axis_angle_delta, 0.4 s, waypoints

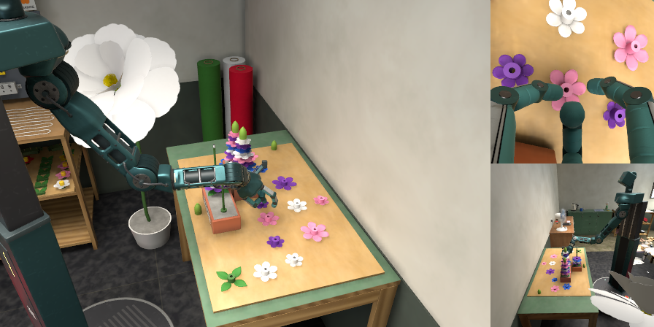R 549 -327 830, 42 -33 -85, -62 -78 0, 32, tips 0 -21 145, 26 15 153, 19 -11 99. Base. Camera -308 -1026 1731, 61 57 -55, 67 -74 -1

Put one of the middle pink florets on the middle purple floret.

position: -0.2 -0.2 -5.7; rotation: -0.59 0.57 -0.57 0.8; gripper: 3.1; thumb: 0.0 0.0 0.0; index: 0.0 0.0 0.0; middle: 0.0 0.0 0.0
base: 0.0 0.0 0.0
